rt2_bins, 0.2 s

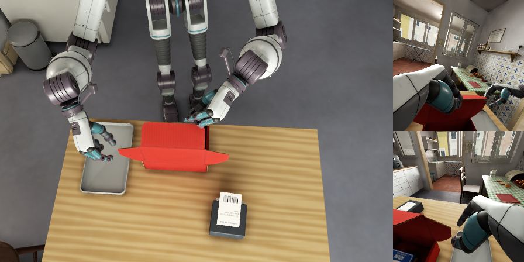R 633 -346 199, 16 49 -86, 95 -30 0, 16, tips 22 32 153, 23 84 154, 9 54 93. L 617 -72 293, -3 -81 -59, -94 22 -26, 0, tips 16 -52 152, 26 -62 154, 8 -56 79. Camera 1110 -155 1295, -40 9 -91, 20 98 1

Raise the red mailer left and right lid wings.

0 128 128 128 128 128 128 219 128 128 128 128 128 128 128 128 128 131 135 146 129 137 130 255 126 143 134 124 109 136 128 129 132
